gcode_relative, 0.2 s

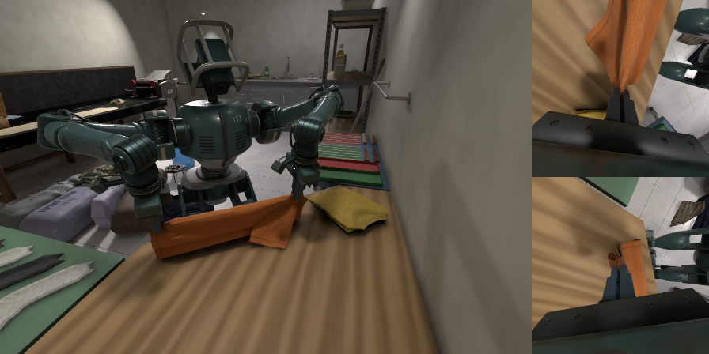R 459 -270 932, -25 1 -97, -97 5 25, 3. L 477 110 930, -24 2 -97, -97 5 24, 4. Base. Camera 1012 -235 1300, -81 38 -44, 42 91 -1

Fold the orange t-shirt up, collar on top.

T1 G91 G1 X-20.8 Y0.3 Z15.8 A0.2 B2.6 C0.1 S2.4
T2 G91 G1 X-20.8 Y0.4 Z15.2 A0.0 B3.2 C0.4 S1.8
